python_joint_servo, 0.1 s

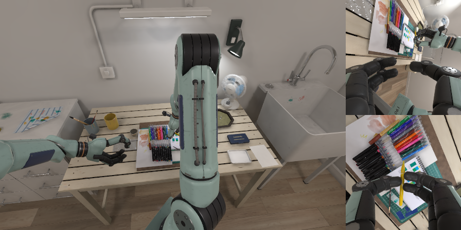R joints 8 19 -42 123 6 20 18, 410 -565 120, 20 -10 -98, 16 -98 13, 2, tips 0 -15 159, 15 10 160, -15 10 161. L joints -41 55 -17 94 48 68 32, 465 -272 216, -32 -75 -58, -23 -53 82, 28, tips 0 26 158, 15 -25 160, -15 -24 160. Torso joints 495. Camera 22 -65 838, 46 -58 -67, -78 -62 0
right.servo_j([0.139, 0.330, -0.727, 2.138, 0.107, 0.340, 0.319])
right.gripper.move(0.002)
right.move_thumb(0.000, -0.015, 0.159)
right.move_index(0.015, 0.010, 0.160)
right.move_middle(-0.015, 0.010, 0.161)
left.servo_j([-0.719, 0.968, -0.296, 1.647, 0.843, 1.178, 0.559])
left.gripper.move(0.028)
left.move_thumb(0.000, 0.026, 0.158)
left.move_index(0.015, -0.025, 0.160)
left.move_middle(-0.015, -0.024, 0.160)
torso.move(0.495)

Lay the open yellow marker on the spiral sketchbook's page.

right.servo_j([0.304, 0.424, -0.665, 1.993, 0.133, 0.507, 0.062])
right.gripper.move(0.000)
right.move_thumb(0.000, -0.007, 0.154)
right.move_index(0.015, 0.004, 0.157)
right.move_middle(-0.015, 0.003, 0.157)
left.servo_j([-0.717, 0.971, -0.295, 1.647, 0.843, 1.178, 0.557])
left.move_index(0.015, -0.024, 0.160)
left.move_middle(-0.015, -0.024, 0.159)
torso.move(0.496)
